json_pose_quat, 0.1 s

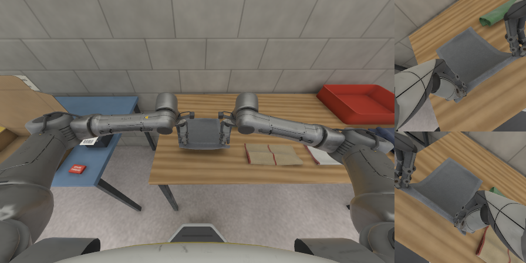R 521 -125 127, -42 11 -90, 91 9 -41, 0, tips 18 45 134, 25 52 135, 6 56 137, -11 52 132. L 522 60 126, -42 -11 -90, -90 9 41, 0, tips 17 -44 135, 25 -51 135, 6 -58 138, -11 -52 132. Base. Head 0 49. Camera 134 0 644, 66 0 -75, 0 -100 0
{"right": {"position": [0.521, -0.125, 0.127], "rotation": [0.198, -0.667, -0.710, 0.106], "gripper": 0.000, "thumb": [0.018, 0.045, 0.134], "index": [0.025, 0.052, 0.135], "middle": [0.006, 0.056, 0.137], "ring": [-0.011, 0.052, 0.132]}, "left": {"position": [0.522, 0.060, 0.126], "rotation": [0.198, 0.665, -0.712, -0.106], "gripper": 0.000, "thumb": [0.017, -0.044, 0.135], "index": [0.025, -0.051, 0.135], "middle": [0.006, -0.058, 0.138], "ring": [-0.011, -0.052, 0.132]}, "base": [0.000, 0.000, 0.000], "head": [0.001, 0.848]}

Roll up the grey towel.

{"right": {"position": [0.504, -0.126, 0.109], "rotation": [0.222, -0.660, -0.706, 0.130], "thumb": [0.022, 0.080, 0.116], "index": [0.020, 0.032, 0.125], "middle": [0.006, 0.044, 0.130]}, "left": {"position": [0.505, 0.060, 0.108], "rotation": [0.223, 0.657, -0.708, -0.130], "thumb": [0.019, -0.064, 0.127], "index": [0.022, -0.042, 0.131], "middle": [0.006, -0.048, 0.133], "ring": [-0.011, -0.051, 0.132]}}
